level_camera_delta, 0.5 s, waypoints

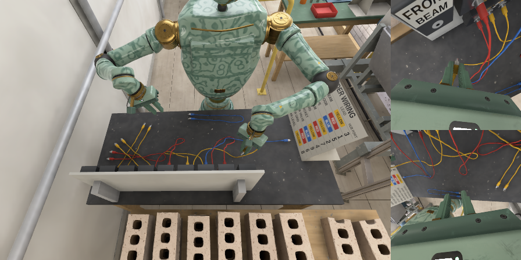R -212 656 492, 35 94 1, -94 35 -5, 26. L 163 788 350, -20 95 -23, -74 1 68, 13. Base. Camera 969, -6 86 51, 100 7 0

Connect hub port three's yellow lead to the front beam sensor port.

R500500500500500500500 L487478495461424517487 B500500500
